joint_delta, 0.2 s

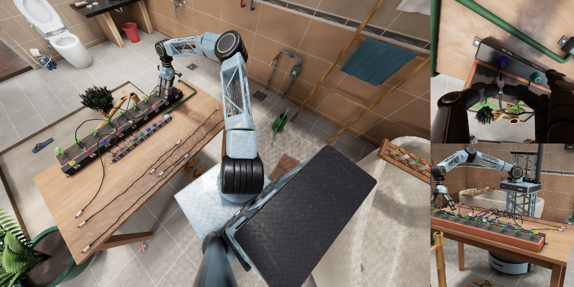R joints 40 70 62 71 -52 64 -107, 908 -106 102, 10 17 -98, -57 81 8, 5, tips 0 -18 158, 30 97 176, 0 10 160, -30 98 176. Torso joints 496. Base. Camera -7 163 830, 39 -30 -87, -61 -79 0

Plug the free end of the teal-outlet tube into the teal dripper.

R500499500502499498502495t500510494i500499500m500482489r500501499 B500500500
